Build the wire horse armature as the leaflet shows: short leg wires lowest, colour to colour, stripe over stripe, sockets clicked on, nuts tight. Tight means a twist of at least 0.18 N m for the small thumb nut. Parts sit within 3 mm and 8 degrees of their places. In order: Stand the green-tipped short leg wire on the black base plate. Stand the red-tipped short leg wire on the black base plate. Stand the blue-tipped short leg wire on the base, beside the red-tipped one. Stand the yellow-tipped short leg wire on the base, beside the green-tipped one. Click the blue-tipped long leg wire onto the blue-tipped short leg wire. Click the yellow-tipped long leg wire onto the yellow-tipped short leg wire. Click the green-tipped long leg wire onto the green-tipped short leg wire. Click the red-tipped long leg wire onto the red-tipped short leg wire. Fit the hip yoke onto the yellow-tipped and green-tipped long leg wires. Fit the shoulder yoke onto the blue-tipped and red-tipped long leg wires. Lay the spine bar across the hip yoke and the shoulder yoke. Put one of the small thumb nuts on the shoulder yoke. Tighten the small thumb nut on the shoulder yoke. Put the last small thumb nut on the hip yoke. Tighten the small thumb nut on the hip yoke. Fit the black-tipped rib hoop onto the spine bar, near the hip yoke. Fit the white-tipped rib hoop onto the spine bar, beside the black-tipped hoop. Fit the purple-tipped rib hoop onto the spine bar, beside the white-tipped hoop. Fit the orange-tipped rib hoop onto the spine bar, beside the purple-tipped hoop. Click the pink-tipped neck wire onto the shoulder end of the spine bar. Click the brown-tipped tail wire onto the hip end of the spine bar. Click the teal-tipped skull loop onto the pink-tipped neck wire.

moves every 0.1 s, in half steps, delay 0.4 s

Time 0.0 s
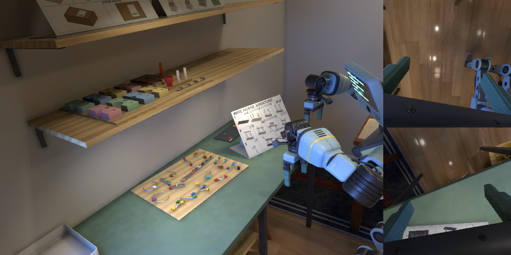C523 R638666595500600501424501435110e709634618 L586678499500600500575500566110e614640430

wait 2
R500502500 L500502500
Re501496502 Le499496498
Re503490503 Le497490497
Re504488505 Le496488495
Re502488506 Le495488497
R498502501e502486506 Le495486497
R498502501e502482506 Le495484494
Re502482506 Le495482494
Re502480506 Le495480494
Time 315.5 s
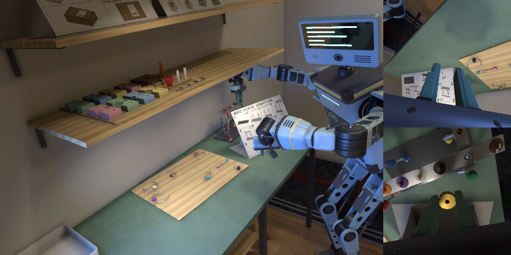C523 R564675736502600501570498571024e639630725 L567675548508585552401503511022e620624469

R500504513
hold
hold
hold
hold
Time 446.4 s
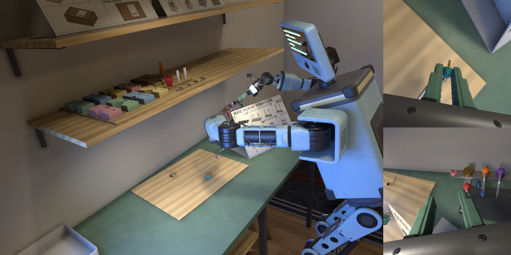C523 R558657694417555505517517597036e677644678 L523701624520590539597488478014e526637530

R493524384477468503500 L551428440516490472500e490494402
R490532387474470500500 L557432437516490472500e495496403
R488538391473470499500 L558434439515490474500e502498408
R486536395473472499500 L551442445513492479500e506498420
R486540398471474503500 L541454456512494483500e508500437
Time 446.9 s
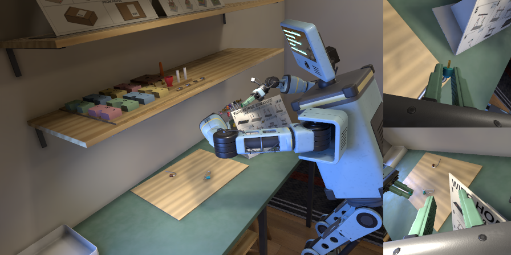C523 R561657663417548471488535593036e682648677 L530680612536574557593466485014e520634507

R487544396469478507500 L531470469509496485500e507502455
R487538399469480510500 L522476479505498491500
R487534399469480510500 L511486488503500495500
R484538396471480509500
R477530397469480507500
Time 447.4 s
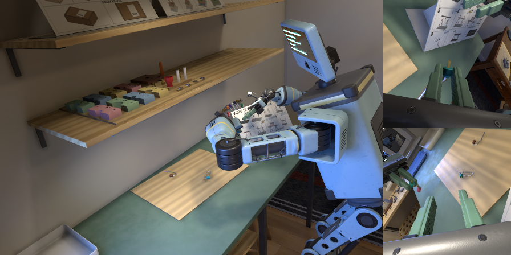C523 R558667634428535441466556575036e674660674 L543666598544558569586450487014e520633484

R471524402468482505500
R467516416471486503500
R468510433476490502500
R476506452483492501500
R483504467488496502500
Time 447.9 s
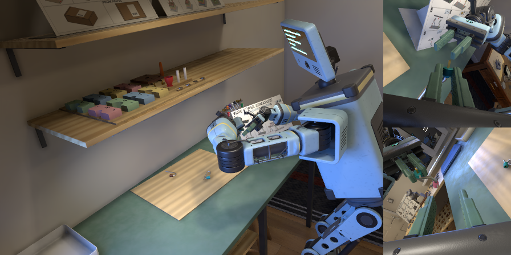C523 R553676607439510422449571549036e665679662 L545663596546554570584447486014e521633480

R492502484493498501500
hold
hold
hold
R496496493501496504500
